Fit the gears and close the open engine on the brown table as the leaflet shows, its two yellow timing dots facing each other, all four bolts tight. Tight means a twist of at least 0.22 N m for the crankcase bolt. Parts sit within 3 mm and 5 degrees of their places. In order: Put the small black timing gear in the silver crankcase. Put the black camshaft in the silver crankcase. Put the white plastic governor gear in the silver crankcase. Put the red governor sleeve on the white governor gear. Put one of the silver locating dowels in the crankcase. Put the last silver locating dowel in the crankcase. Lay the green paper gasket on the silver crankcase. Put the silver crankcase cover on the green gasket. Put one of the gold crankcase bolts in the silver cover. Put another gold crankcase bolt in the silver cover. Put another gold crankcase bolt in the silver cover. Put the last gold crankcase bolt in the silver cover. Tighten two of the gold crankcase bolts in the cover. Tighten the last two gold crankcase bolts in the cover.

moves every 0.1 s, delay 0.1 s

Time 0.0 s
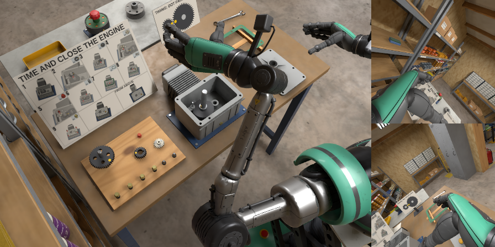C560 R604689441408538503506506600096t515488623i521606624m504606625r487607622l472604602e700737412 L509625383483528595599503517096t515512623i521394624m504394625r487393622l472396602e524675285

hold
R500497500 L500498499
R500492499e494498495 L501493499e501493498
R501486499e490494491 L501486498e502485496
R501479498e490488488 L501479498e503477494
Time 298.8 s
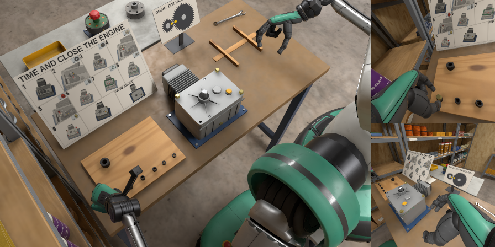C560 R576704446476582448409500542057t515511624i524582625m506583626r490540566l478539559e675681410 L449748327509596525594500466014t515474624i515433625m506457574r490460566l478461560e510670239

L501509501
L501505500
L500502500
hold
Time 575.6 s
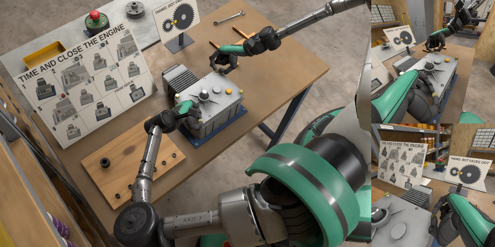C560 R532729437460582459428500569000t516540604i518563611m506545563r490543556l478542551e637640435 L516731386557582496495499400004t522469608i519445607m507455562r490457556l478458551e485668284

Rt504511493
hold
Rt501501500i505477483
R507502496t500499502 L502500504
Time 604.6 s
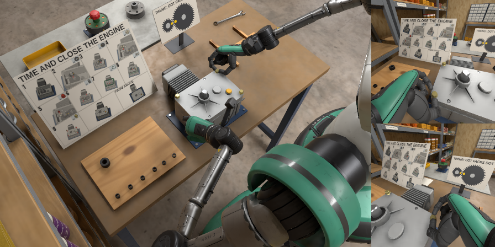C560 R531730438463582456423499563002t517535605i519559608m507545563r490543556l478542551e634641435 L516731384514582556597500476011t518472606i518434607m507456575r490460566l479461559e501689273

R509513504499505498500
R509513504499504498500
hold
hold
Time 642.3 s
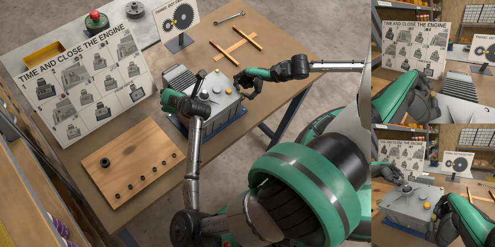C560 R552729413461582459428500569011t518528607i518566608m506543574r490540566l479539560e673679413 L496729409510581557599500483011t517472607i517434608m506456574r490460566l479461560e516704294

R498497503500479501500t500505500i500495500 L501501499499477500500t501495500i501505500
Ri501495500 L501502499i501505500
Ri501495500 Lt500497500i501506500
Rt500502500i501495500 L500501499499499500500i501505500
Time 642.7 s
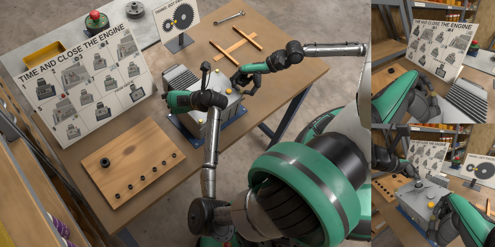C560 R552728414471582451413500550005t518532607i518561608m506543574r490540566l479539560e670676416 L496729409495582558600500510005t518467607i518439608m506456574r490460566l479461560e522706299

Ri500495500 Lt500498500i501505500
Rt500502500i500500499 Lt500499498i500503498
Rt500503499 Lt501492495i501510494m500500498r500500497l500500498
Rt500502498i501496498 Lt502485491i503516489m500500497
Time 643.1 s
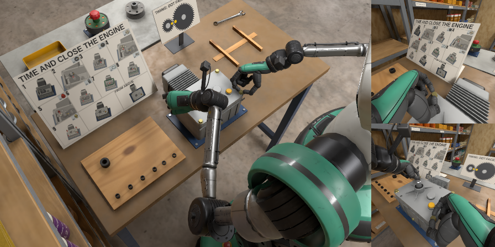C560 R552728414471582451413500550001t518534607i518558609m506543574r490540566l479539560e670676416 L496729408494582557599500511002t518467607i519442609m506456574r490460566l479461560e522706299

Rt501508495i502488495m500500498r500501498l500501498 Lt502483490i504517488m500500497r500500497l501500497
Rt502515491i503482490m500500497r500500497l501500497 Lt502482490i504519488m500500497r500500497
Rt502516490m500500497r500500497l501500497 Li504519487m500500497l501499497
R501501499500502500500t502518489i503481488m500500497r500500497l501500497 L500500500500503500500t503482490m500500497r500500497
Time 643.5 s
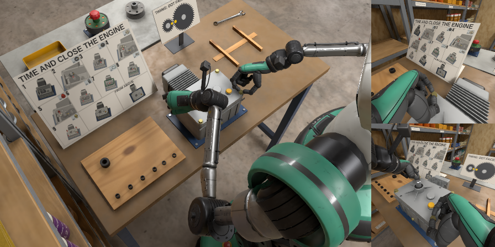C560 R552728414471582451413500550001t518534606i519558608m506543572r490540564l479539558e670676416 L496730409494582557599500511002t517466606i518442608m507456570r490460563l479461557e522706299

R502502499500513499500m500500497r500500497 L499500501500514500500m500500497r500500497l500500498
R503502498500525499500m500500497r500500497l500500498 L499500502500527500500m500500497l500500498e474488477
R503502497500532500500m500500497r500500497l500500498 L498500502500535500500m500500497r499499497l500500498
R503503497500534500500 L498501502500537500500
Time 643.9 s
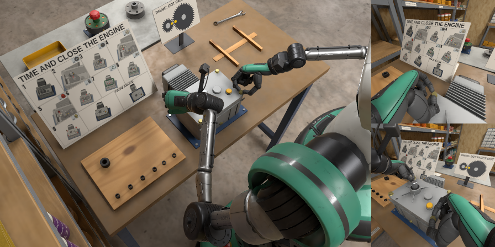C560 R552728414462582459427500568001t518535607i519558609m506543568r491540560l479539554e674679412 L496729409508582557599499486001t517466606i519442609m507456566r491460559l479460553e513702292

R502503497499535500500t502518488i504481487m500500497r500501497l500501498 L499501502500537500500m500499498l500499499
R502503497499535500500 L500501503500536500500
R502503497500535500500m500500497 L500502503500536500500i504520486r500499499l500499499
R502503497500535500500m500501498r499501499l500501499 L501502503500536500500
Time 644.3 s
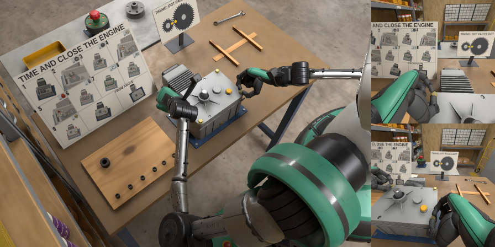C560 R552728415446582481466500594001t518535607i518558609m506543565r491541557l479540552e671694398 L496729409535582545580499439002t517466606i519442609m507455563r490459557l479459552e500691286

R502503497500535500500 L500502503500536500500
R501503497500535500500 L500502503499536500500r500499499l500499499
R501503497500535500500m500501499r500502499l500501499e459528465 L500502503499536500500
R500503497500535500500 L501502503500536500500
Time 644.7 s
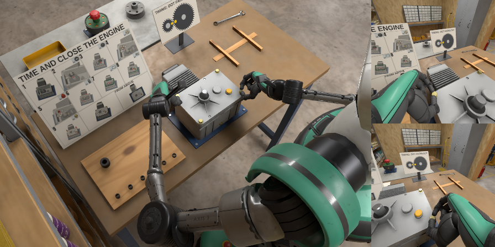C560 R552728415443582508514499599001t520534607i518557608m506544563r490541557l478541551e658707382 L496729409552582523541499409002t517466606i518442609m507455563r490458556l478458551e493683294

R499503497500535499500 L501502503500536500500
R499502497499535499500e451512474 L502502503500537500500
R498503498499535500500 L502502503500537500500
R498502498500532500500t499515492i503486492 L502502502500535500500t502486493i503515490
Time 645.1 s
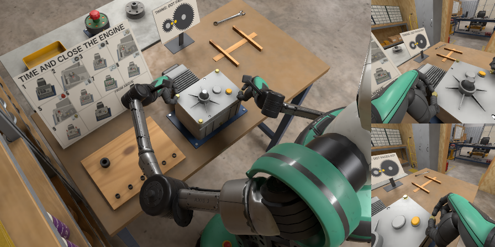C560 R553728415453582533558500581002t520534607i518557608m506545562r490543556l478542551e640713371 L496729409557582495492500400002t517466606i518443609m507455563r490457556l478458551e496680314

R498502498500521500500t500505498i501495498 L502502501499523500500t501495498i501506497
R499502499t500499500i500501500 L502501500499510500500t500501500i500499500
R499502499500502500500i500501500 Lt500502500
Rt500497500i499502500 Lt500503500i500497500
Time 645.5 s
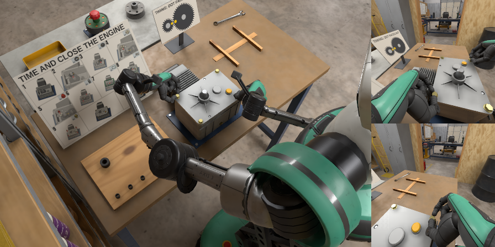C560 R553729415463582544576500565002t520534607i519557608m506545562r490543556l478542551e632713367 L496729409554582481466500406002t518466606i519443609m507455563r490457556l478458550e499675325

Rt500496501i499503500 L501501499t500503501i500497500
Rt499494500i499507500m500499502r500499501l500499501 Lt500505501i499493500m500500502r500501502l500501501
Rt499496500i499508500m500499506r500499502 Lt500503500i499494499m500501505r500503503l501503503
Rt498499499i499505499r500498506l501498505 Lm500502507r500502506l500501504
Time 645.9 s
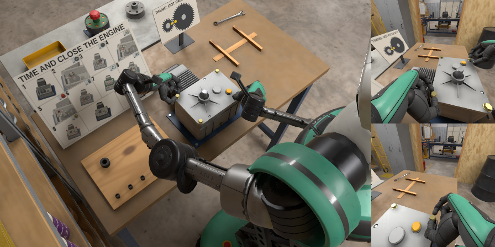C560 R552729415463582544577500564009t520529607i518562608m506545563r490543556l478542551e632713367 L496729409554582480466500406009t518470607i518438609m507455564r490458556l478458551e499676325

Ri500501499m500500506r500499504l500499503 Lm500501507l501502504
R501500501500498500500i500499500m500500506l501499506 L500500500500498500500m500500505r500500503l501501505
R501500501500487500500r500498503 L500501499500486500500m500499503r500500502
R502500502500474500500m500500503r500498503l501499504e537499517 L499501498500473500500r500500502l500499503
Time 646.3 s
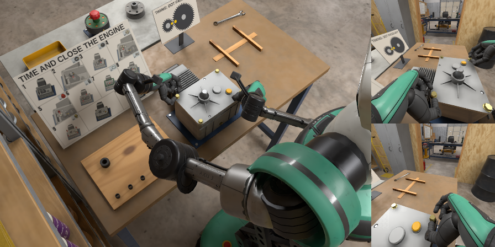C560 R552729415462582544576500565012t518528606i517566607m506544571r490541561l478540556e632713367 L497729409554582481466500406012t518472606i518434608m507457572r490460562l479461556e499676324

R502500501500467500500r500499503 L500500496500465500500m500500501r500500502l500500502
R502499501500466500500 L501498496500463500500r500500502
R502499501499466500500r500501501e548486527 L502498497500463500500r500500502
R502499502499465500500r500501501 L501500497501464500500
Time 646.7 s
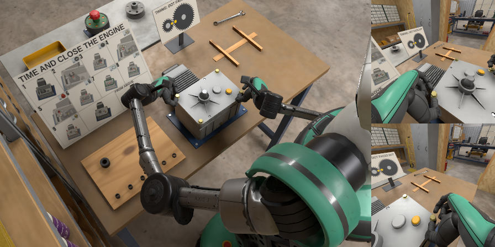C560 R552729415447582523539500592011t518529606i517566608m506544574r490539565l479539560e653710378 L496730409556582508515499401012t518472606i518434608m507457574r490460565l479461560e494683298

R501499503499465500500r500501501 L502501498501464500500
R500499503500466501500 L502500498500464499500
R500499503500466501500e535467538 L503499499500464499500
R500499502499465501500 L502499499501464500500
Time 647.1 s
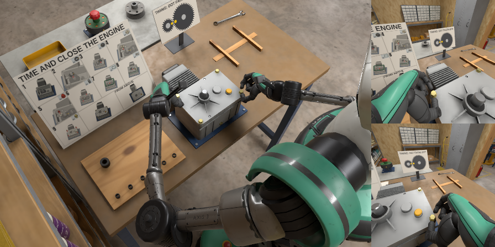C560 R552729415443582496492500600011t518529606i517566608m506544574r490540566l479539560e668700391 L497730409546582534560499420012t518472606i518434608m507457574r490460566l479461560e495685287

R500499502499465500500 L502499499501463500500
R499499503499466501500 L501500500500463500500
R499499503499466501500 L500500500500462500500e531529515
R499498503499466501500 L500500500499462500500
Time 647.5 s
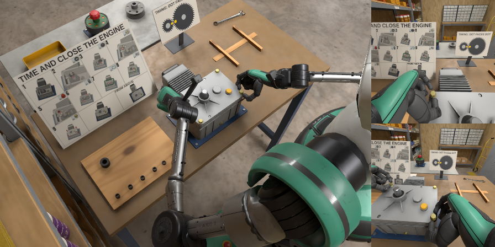C560 R552729414450582473452500588011t518529606i517566608m506544574r490540566l479539560e674689403 L497729409527582551588500453012t518472606i518434608m507457574r490460566l479461560e503694287

R499498504500466500500 L501501499499463500500
R498498504500468500500t500503500i501497500 L502502498499465500500t500497500i500503500
R498498504500479501500t500505500i501495500 L501502498499477501500t500495500i501505500
R499498502i501495500 L501502499499490501500
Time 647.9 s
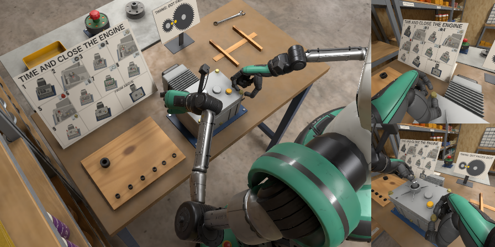C560 R552729414468583453417500556010t518529606i518565608m506544574r490540566l479539560e671676416 L496729409500581558600499501011t518471606i518435608m507457574r490460566l479461560e515703296

Ri500495500 L499502499499497500500i501505500
Ri500495500 L500501499i500505500
Rt499501500i500495500 Lt500499500i500505500
Rt500502500i500500499 L500500500t500497500i499500500
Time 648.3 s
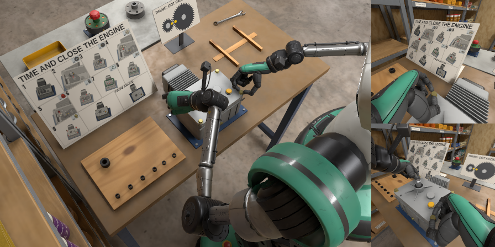C560 R552728414471582451413500550003t518534606i518559608m506544574r490540566l479539560e670675417 L496730409494582557599500510003t518467606i519441608m507457574r490460566l479461560e518704299

Rt500503500 Lt500501500i500501500
Rt500502498i501495497 Lt501494497i502507496m500500499r500500499l500499499
Rt501509494i502488494m500500498r500500498l500500498 Lt500496497m500500497r500500497l500499498
Rt502515491i504482490m500500497r500500497 Lt500495497l501500497
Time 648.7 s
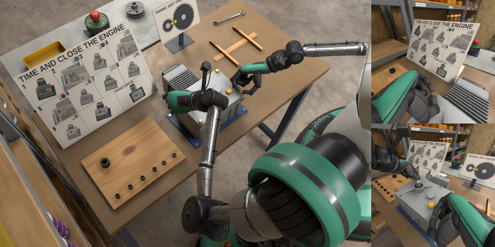C560 R552728414471582451413500550001t518535606i518559608m506544574r490540566l479539560e670675417 L496730408494582557599500511002t518466606i519442608m507457574r490460566l479461559e518704299

Rt502517489i504481488m500500497l501500497 Lt501494498i501508496m500500497r500500497l500500497
R501500499500502500500t502518489i504481488m500500497r500500497 L500500501500503500500t501493498i501509496m500500497r500499498
R502501498500513499500m500500497r500500497l501501497 L499500501500514500500t501493497i501509495
R502502497499525499500m500500497 L499500502500527500500e474486477
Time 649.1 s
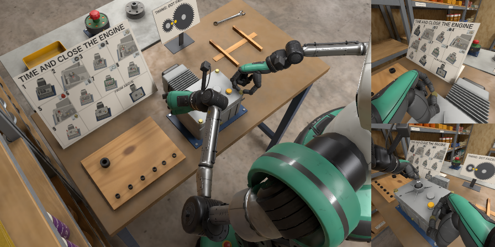C560 R552728414471582451414500551001t518535606i519558608m506544570r491540562l479539557e670675417 L496730408495582557600500509002t517466606i519442608m507456570r490460562l478461556e518704299

R502502497499532500500m500500497r500500497l500500498 L498500502500535500500t502491496i501511494m500500499r500499499l501499499
R502502496500534500500m500500497l500500498 L498500502500537500500
R502502496500535500500m500500497r499501497l500500498 L499501502500537500500
R502503497500535500500 L500501503500537500500t502489495i502512493m500499499r499500498l500500499
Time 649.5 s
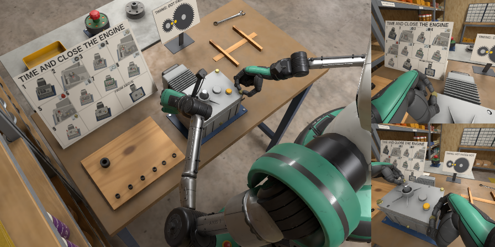C560 R552728414455582466440500580001t518535606i519558608m506544566r491540559l479540554e674681410 L496729409519582554595500468001t517466606i518442608m507456568r490459561l479460555e507697289

R501503497500535500500m500501498l500501499 L500502503500537499500
R501503497500535500500 L500502503500536499500t503488495i503513492m500500499l500500499
R501503497500535500500t502518488r500501499l500501499 L500502503499536500500
R500503497500535500500e464533463 L500502503499536500500t502487494i503515491m500500499r500499499
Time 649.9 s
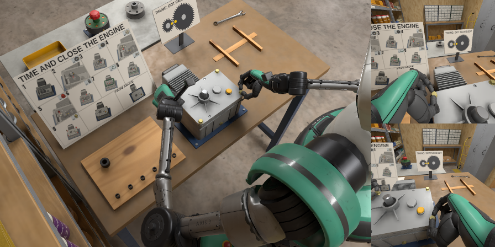C560 R552728415443582494490500599002t518535607i519558608m506545563r490541557l479541552e666701391 L496729409545582535562500422002t517466606i518442608m507456567r490459559l478460554e493682289

R500503497500535500500 L500502503500536500500
R500503497500535500500m500500499r500502499l500501499 L501502503500536500500t502486493i503515490m500500499r500499499l500499499
R499503497500535499500e453519471 L502502503500537500500
R499503498500535499500 L502502503500537500500t503485493i503517489m500500499r500500499
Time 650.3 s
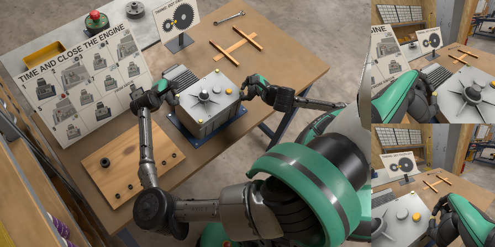C560 R552728415445582518532500595002t519534607i519557608m506545563r490542556l478541551e654709381 L496729409555582513523499403002t517466606i519442609m507456566r490458558l478459553e492680298

R498503498500534500500 L502502503500537500500
R498502498500532500500t501515492i503486492 L502502502500534500500t502488494i503513492l500500499
R498502499500521500500t500505498i501495498 L502501501500523500500t500496498i501505498l501500500
Rt500499500i501500500 L502501500499510500500t499500500i500499500m500500501l500500501
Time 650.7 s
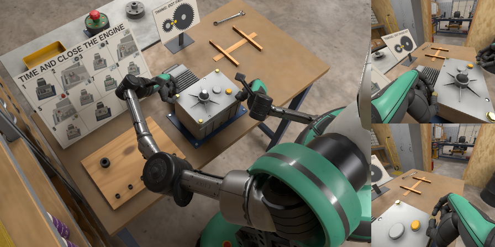C560 R553729415459582541571500570002t519534607i518557608m506545562r490543556l478542551e636713371 L496729409555582486474500403002t518466606i518442609m507456565r490458558l478459552e496676320

R499502500500502500500i500501500 Lt499501500i500498500l500500501
R499502500t500498500i500502500 Lt500503501i500497500
Rt500497500i500503500 Lt500504501i500497500
Rt500494500i500507500m500500502r500499501l500499501 Lt500506500i500493500m500500501r500500502
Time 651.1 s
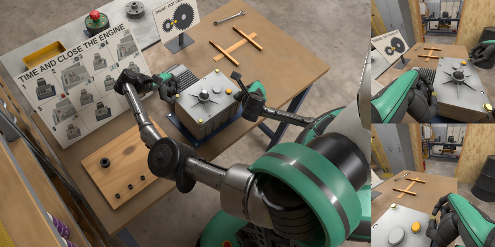C560 R552729415463582544577500564004t519533606i519559608m506545562r490543556l478542551e632713369 L496729409554582480466500406005t517468606i518440609m507456566r490458558l478459553e498675325

Rt499496500i499507499m500499506r500499502 Lt500503500m500501504r500500503l501502503
Ri499504500m500498507r500498506l501498505 Lm500500506r500500504l500501503
Ri499501500m500499507r500499504l501499504 Li499500499m500500506r500500504l500500503
Rm500500506r500499506l501499506 Lr500500502l500500502
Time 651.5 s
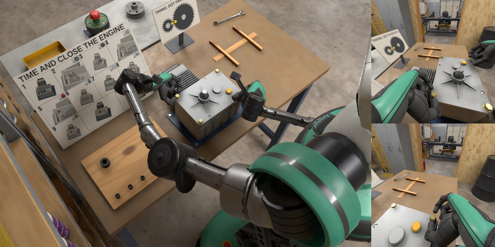C560 R552729415463582544577500564011t518528606i518566608m506543569r490541560l478540554e632713369 L496730409554582480466500406012t517472607i518434609m507456571r490458561l478460556e498675325

Rr500499505 Lr500500502
Rr500499504l500499503 Lm499500501r500500502l501500501
Ll501500501
Rr500500501l500500501 Lr500501501
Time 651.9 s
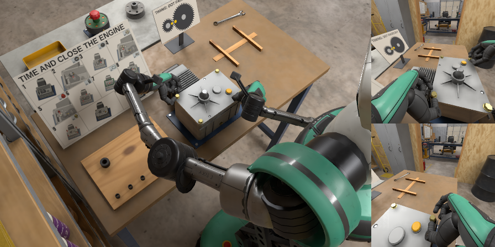C560 R552729415463582544577500564011t518528606i518566608m506543574r490540565l479539559e632713369 L496730409554582480466500406011t517472607i517434608m506456574r490458564l478460558e498675325

Lr500501501l500501501
R501500500500493500500e510500507 L500501499500493500500
R502500501500480500500 L500501498500479500500r500501501
R502499501500470500500 L500501497500468500500l501500501
R502498501500466500500 L501499496501464500500
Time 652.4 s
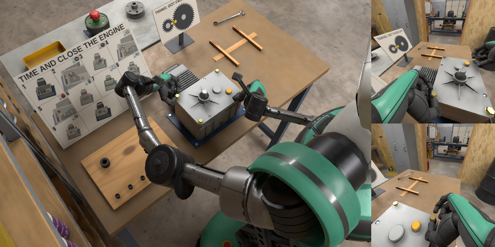C560 R552730415458582539569500573012t518528606i518566608m506544574r490540566l478539559e637713372 L496730409555582486477499403011t517472607i517434608m506456574r490459565l478461559e496677318

R502499501500466500500e548487527 L502499496501463500500e488504447
R502500502499466500500 L502500497501463500500
R501500503499466500500 L502501498501464499500
R500499503499466501500 L502500499501466499500e503507472
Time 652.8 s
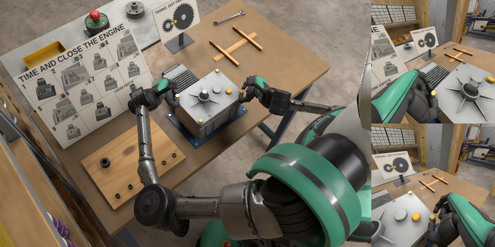C560 R552729415445582513522500598012t518528606i518566608m506544574r490540566l478539559e659706385 L496730409553583519534500406011t517472607i517434608m506456574r490460566l479461560e491680292

R500499502500467501500 L503499499500466499500
R500499502500466501500e531464537 L503499499500464499500
R500499502499466500500 L502499499500463500500
R500499503499465500500 L501500499500463500500
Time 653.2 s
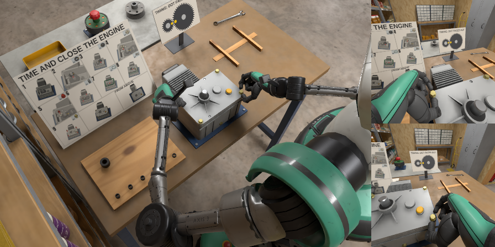C560 R552729414444582490481499598012t518528606i518566608m506544574r490540566l478539559e669697395 L497730409542582539569500427011t517472607i517434608m506456574r490460566l479461560e494685287

R499499503499466500500 L500500500500463501500
R499499504499466501500 L500501500500462501500
R498498504499466501500 L500501499500462500500
R499498504499467501500 L501501498500463500500
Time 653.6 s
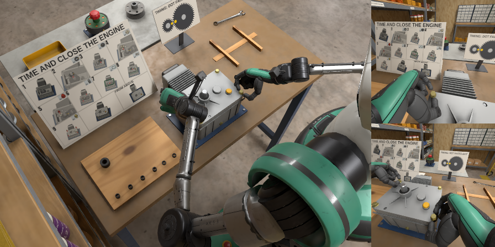C560 R552729413458582462433500574012t518528606i518566608m506544574r490540566l478539559e673678413 L497730409514582556597500476011t517472607i517434608m506456574r490460566l479461560e510699292

R498498504500472501500t500505500i501495500 L502502498499469500500t500495500i500504500
R499498503500484501500 L502502499499482500500i500505500
Ri501495500
Ri500495500 Li501505500
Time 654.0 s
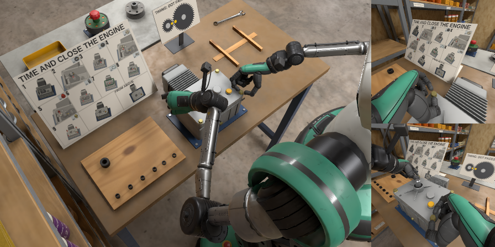C560 R552729414471582451414500550006t518532606i518562608m506544574r490540566l478539559e670674418 L496730409495581558600500509006t517468607i518437608m506456574r490460566l479461560e517704298

Rt500501500i500495500 Lt500499500i501505500
Rt500502500i499500500 Lt500498500i501505500
Rt500503500i500501499 Lt500497500i500500499
Rt500503500 Lt500499498i500503498
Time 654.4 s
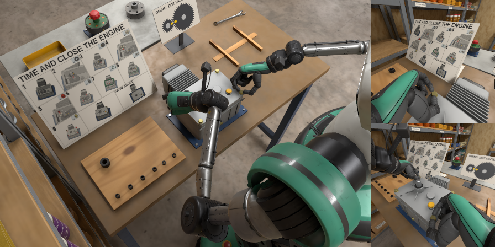C560 R552728414471582451413500550002t518534607i518559608m506544574r490540566l478539559e670673418 L496730408494582558599500510002t517466607i519441609m506456574r490460566l479461560e517704299

R500500500t500502498i501494498 Lt501492495i501510494m500500498r500500498l500500498
Rt501506496i502490496m500500497r500500497l501500497 Lt502486491i503517490m500500497r500500497
R500500500500505500500i502490495 L500500501500505500500t503484490i504519488m500500497r500500497l500500497
R502501499500516499500t501508496i502490495m500500497r500500497 L499500501499517500500t503483490i504519488m500500497r500500497
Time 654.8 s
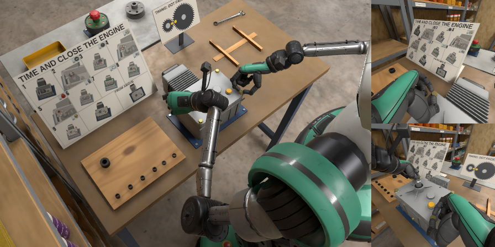C560 R552728414471582451414500550002t518534606i519559608m506544572r490540564l479539558e670674418 L496730408494582557600500510001t517465605i519441608m506456572r490460564l479461558e517704298

R503501498500526499500t500509495m500500497r500500497l501500498 L498499502499529500500m500500497r500500497l501499498e473485476
R502501497500532500500t500511494i501489494m500500497l500500498 L498500502500535500500i504519487m500500497r500500497l501499498
R502502497500534500500t501512493i502486492m500500497r500500497l500500498 L499500502500536500500m500500497r500500497l501499498
R502502497500535500500t502514492i503485491m500500497r500500497l500500498 L499501503500537500500m500500497l500500498
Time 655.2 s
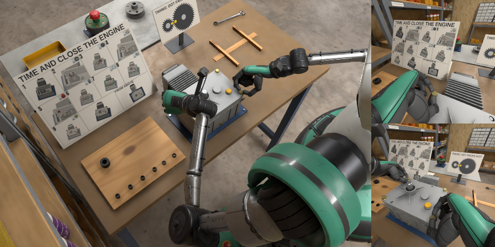C560 R552728414458582462432500574001t518535606i519559608m506544569r490540561l479539555e673677413 L496730408513582555597500477001t516465605i518442608m506456568r490460561l479460555e509699291

R502502497500535500500t502516491i504483490m500500497l500501498 L500501503500537500500m500500497r500499497l500500498e467468491
R502502497500535500500t502518489i504481488m500500497r500501498l500501498 L501501503500536499500
R501502498500535500500l500501498 L501502503500536499500m500499498l500499498
R501502498500534500500m500501498r499501498e470537465 L501502503500535500500
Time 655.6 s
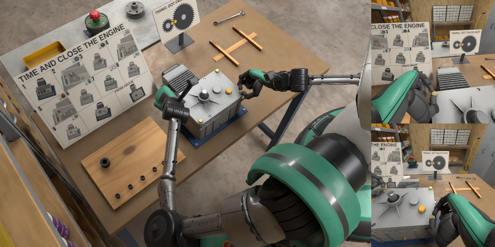C560 R552728415444582489480500598001t518535606i518559608m507544564r491541558l479540552e669697396 L496730409541582540570500428001t516465605i518442608m506456564r490459557l479459552e494683287

R500502498500534500500l500501499 L501502503499534500500r500499499
R500502498500534500500 L501502503499535500500
R500503498500534500500r500502499e456524470 L502502503500536500500
R500503498500535499500 L502501503500537500500m500500499r499499499
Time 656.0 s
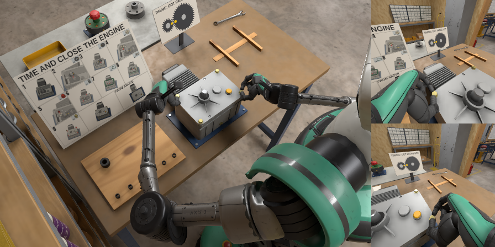C560 R552728415444582516527500596001t518535606i519558609m506545563r490541556l478541551e654708383 L496730409555582516528500404002t517465605i518442608m506455563r490458556l478459551e491679298

R499502498500535499500 L502501503500537500500
R499502499500535499500e450509477 L503502503499537500500
R499502499500531500500t501513493i502486492 L503501502500534500500t502487494i503514492
R499502500500520500500t500504498i500496498 L503501501500522500500t501496498i501504498
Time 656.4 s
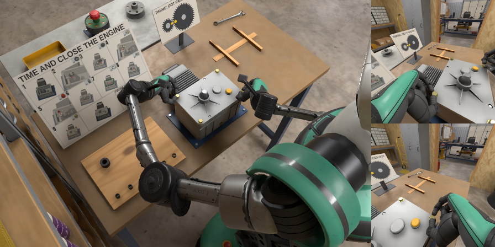C560 R553729415456582537564500577001t519535606i519558609m506545563r490543556l478541551e640712375 L496730409556582491484500401002t517465606i518442608m506455562r490458556l478459551e494678314

Rt500499500i499500500 Lt500501500i500499500
Rt500498500i499502500 Lt500502500i500498500
R500502500t501497501i500503500 L502501499499500500500t500503501i500497500
Rt500497500i500503500 Lt500503501i499497500
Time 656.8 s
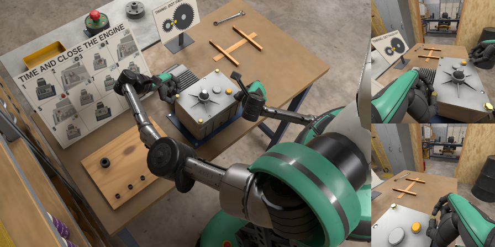C560 R553729415463582544576500565003t519534606i519559609m506545563r490543556l478541551e632712372 L496730409554582481466501406003t517466605i518441608m506455562r490458556l478459551e498674324

Rt499494501i499506500m500499502r500499502l500499502 Lt500506501i499494500m500501503r500501502l500501502
Rt499496500m500499506r500498504l500499503 Lt500503500m500501506r500501504
Rt499498500i499503499m500498507r500499503 Lm500500507r501503504l501502505
Rm500500506r500499506l501499505 Lt501500500m500500506r500501506l501501503
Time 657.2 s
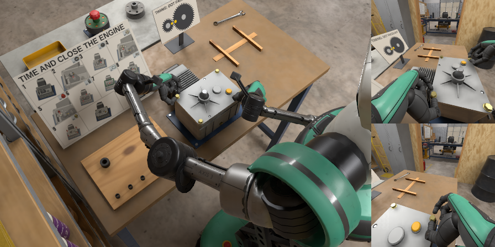C560 R553729415463582544576500565011t518528607i518565609m506544566r490542558l478540553e632712372 L497730409554582480466500406011t517472606i517435608m506456566r490459558l478459553e498674325

R501500500500497500500m500500505 L500500500500497500500m500500505
R501500501500486500500m500501504r500499505l501499504 L500500499500485500500i500500499m500500504r500499503l500500502
R502500501500474500500r500500502l500500502 L499500498500472501500r500500502
R502499501500467500500r500500502e547493523 L500499496500465500500r500500502l500500502
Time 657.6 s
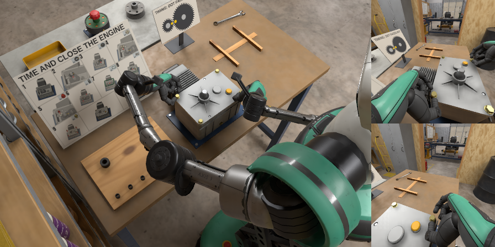C560 R552730415460582541571500570011t518528607i518565608m507543573r490540564l479539558e635712373 L497730409555582484473500404012t517472606i517434608m506456573r490460564l479461556e496676320

R502499500499465500500l500500501 L501499496500463500500m500500501l500500502
R501499501499465500500 L502500497500463500500r500500501
R501500502499466501500e546478530 L502500498501464500500
R501499503500467501500 L502500498501465499500e500503468
